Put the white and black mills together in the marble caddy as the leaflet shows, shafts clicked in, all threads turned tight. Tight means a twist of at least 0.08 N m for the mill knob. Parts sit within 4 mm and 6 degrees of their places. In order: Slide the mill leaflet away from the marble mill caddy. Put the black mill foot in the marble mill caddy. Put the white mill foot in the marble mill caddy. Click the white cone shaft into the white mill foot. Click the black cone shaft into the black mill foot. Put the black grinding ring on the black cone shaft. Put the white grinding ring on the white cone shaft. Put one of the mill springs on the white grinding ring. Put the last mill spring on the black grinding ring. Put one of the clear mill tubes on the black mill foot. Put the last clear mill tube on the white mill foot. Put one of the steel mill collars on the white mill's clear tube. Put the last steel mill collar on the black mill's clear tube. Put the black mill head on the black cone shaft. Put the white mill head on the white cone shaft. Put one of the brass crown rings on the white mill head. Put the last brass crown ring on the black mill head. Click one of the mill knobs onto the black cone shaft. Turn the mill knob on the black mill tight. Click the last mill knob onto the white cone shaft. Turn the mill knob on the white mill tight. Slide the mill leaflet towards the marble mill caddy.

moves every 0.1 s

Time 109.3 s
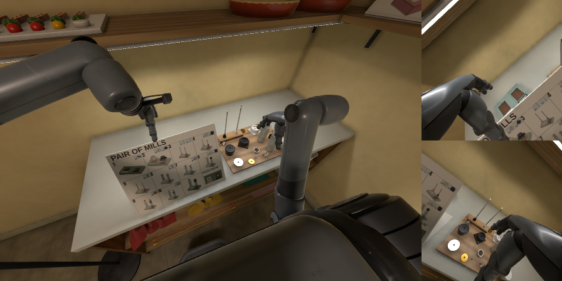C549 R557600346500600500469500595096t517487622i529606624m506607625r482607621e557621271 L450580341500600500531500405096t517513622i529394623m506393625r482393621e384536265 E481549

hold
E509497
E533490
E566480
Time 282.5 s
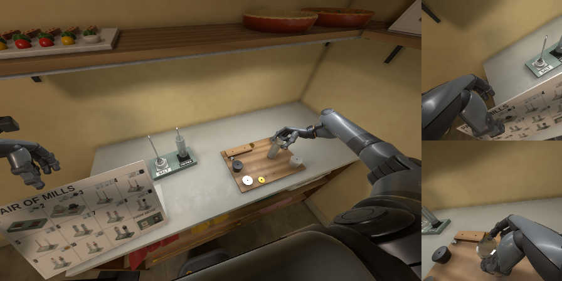C547 R589634376431564467466512593026t516516624i526572625m506544572r487540564e610571290 L387582300517594470550466420060t517491624i527415625m506415625r484415621e379522207 E484547

R489477501t502512498m500500497r500500497
R478472502m500500497r500500497
R465472502500501501500
R456475501m500500497r500500497
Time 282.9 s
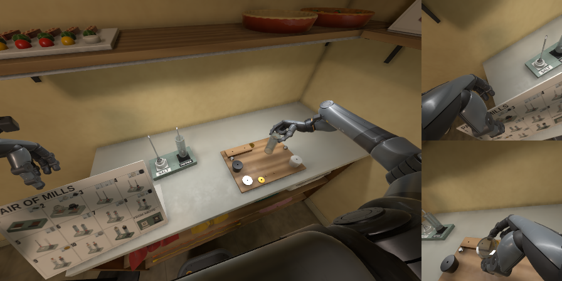C547 R579623377431564467467512594025t516516623i526572625m506544569r487540560e614565287 L387582300517594470550466420060t517491624i527415625m506415625r484415621e379522207 E484547

R452479500500501500500e506481494
R450481499t503511499i499488497m500500497r500501498e504481497
R450482497500501501500e502484500
R450482496
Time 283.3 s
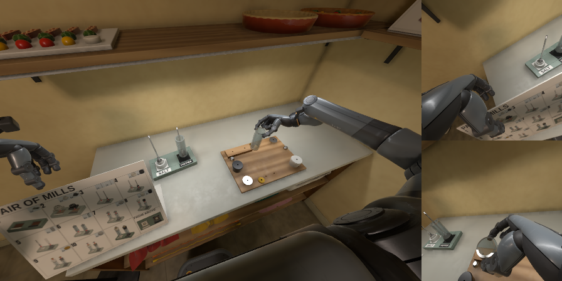C547 R557615376430564468468513594026t516516624i526571625m506544565r487541558e616557285 L387582300517594470550466420060t517491624i527415625m506415625r484415621e379522207 E484547

R450482495501501500500m500501498r500501499
R450482494
R450481493
R451481492500501500500
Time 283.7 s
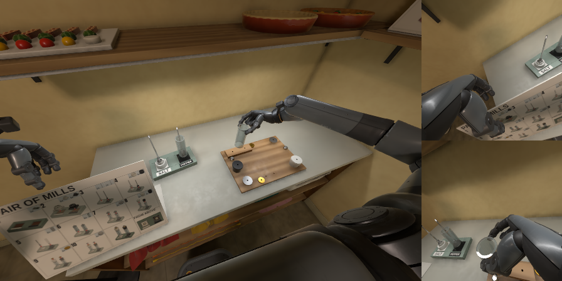C547 R535607374430564469469512594026t516515624i526571625m506545563r487542557e615553288 L387582300517594470550466420060t517491624i527415625m506415625r484415621e379522207 E484547

R451481492
R450481491500501501500
R451482490500502501500
R451482489500503500500
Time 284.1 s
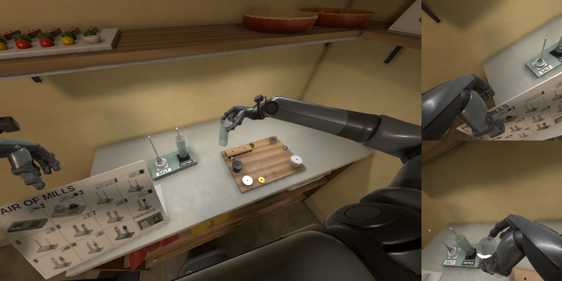C547 R513599370429564470471512595026t516515624i526571625m506545563r487542557e612551293 L387582300517594470550466420060t517491624i527415625m506415625r484415621e379522207 E484547

R451481489500503500500
R451481489500503500500
R451482489500505500500
R451482489500506501500
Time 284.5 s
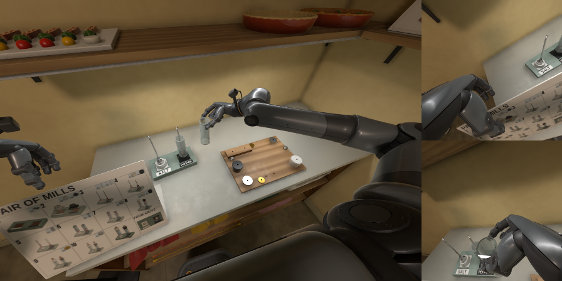C547 R491592365429565473476513596026t516515624i526571625m506545563r487542557e606556301 L387582300517594470550466420060t517491624i527415625m506415625r484415621e379522207 E484547

R452481490500507501500
R451481490500508500500e468522526
R450482491500509500500e463519527
R450482491500510501500e456517527
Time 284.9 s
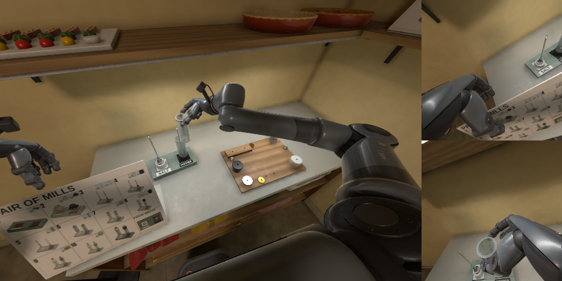C547 R470583361426565482487513598026t516515624i526571625m506545563r487542557e592566312 L387582300517594470550466420060t517491624i527415625m506415625r484415621e379522207 E484547

R450481492500511501500e452513526
R451482493500511500500
R454483494500511500500
R458484494501511500500
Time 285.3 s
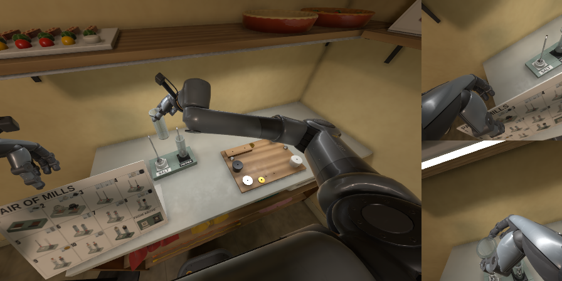C547 R451576358424564492501513599026t516515624i526571625m506545563r487542557e570569323 L388582300517594470550466420060t517491624i527415625m506415625r484415621e379522207 E484547

R466488495501510500500
R475492497500508501500
R483500499500506501500e478497503
R488508500500504500500
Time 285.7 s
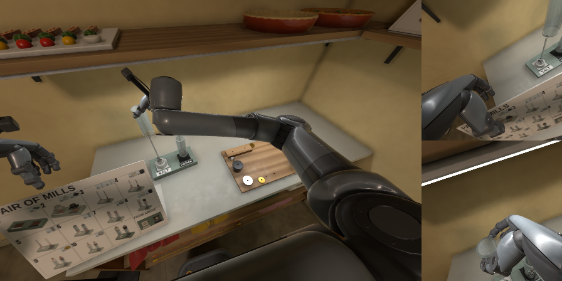C547 R436572357423564504516512598026t516515624i526571625m506545563r487542557e555569326 L388582300517594470549466420060t517491624i527415625m506415625r484415621e379522207 E484547

R494516500
R499523500
R501531500
R501538500e505516494
